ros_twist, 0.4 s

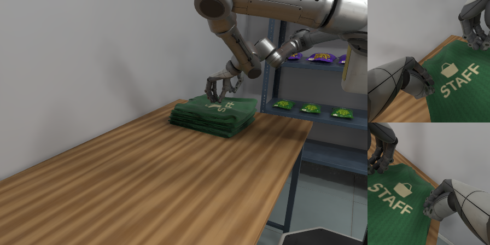R 581 -135 140, 7 1 -100, 99 9 7, 0, tips 17 44 134, 24 59 135, 6 60 135, -11 61 131. L 578 44 139, 7 -1 -100, -99 8 -7, 3, tips 17 -41 135, 24 -60 136, 6 -60 135, -11 -61 132. Base. Camera 105 1099 475, 48 -80 -36, -86 -52 0

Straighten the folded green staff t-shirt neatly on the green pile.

right_twist: {linear: {x: -0.002, y: 0.000, z: 0.001}, angular: {x: 0.00, y: 0.00, z: 0.00}}
right_gripper: {position: 0.003}
right_thumb: {thumb_x: 0.000, thumb_y: 0.000, thumb_z: 0.000}
right_index: {index_x: 0.000, index_y: 0.000, index_z: 0.000}
right_middle: {middle_x: 0.000, middle_y: 0.000, middle_z: 0.000}
right_ring: {ring_x: 0.000, ring_y: 0.000, ring_z: 0.000}
left_twist: {linear: {x: -0.002, y: 0.000, z: 0.002}, angular: {x: -0.01, y: -0.01, z: 0.00}}
left_gripper: {position: 0.003}
left_thumb: {thumb_x: 0.000, thumb_y: 0.000, thumb_z: 0.000}
left_index: {index_x: 0.000, index_y: 0.000, index_z: 0.000}
left_middle: {middle_x: 0.000, middle_y: 0.000, middle_z: 0.000}
left_ring: {ring_x: 0.000, ring_y: 0.000, ring_z: 0.000}
cmd_vel: {linear: {x: -0.159, y: 0.000}, angular: {z: 0.000}}
